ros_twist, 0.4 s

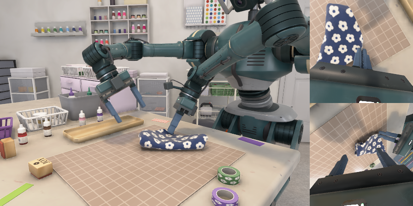R 506 -163 108, -31 42 -85, -90 15 40, 84. L 375 -106 28, 43 -21 -88, -65 -75 -14, 2. Base. Camera 889 360 271, -67 -71 -21, -73 68 -1

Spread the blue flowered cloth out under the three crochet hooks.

right_twist: {linear: {x: 0.000, y: 0.000, z: 0.000}, angular: {x: 0.00, y: 0.00, z: 0.00}}
right_gripper: {position: 0.084}
left_twist: {linear: {x: -0.005, y: -0.003, z: 0.000}, angular: {x: 0.00, y: 0.00, z: 0.02}}
left_gripper: {position: 0.017}
cmd_vel: {linear: {x: 0.000, y: 0.000}, angular: {z: 0.000}}
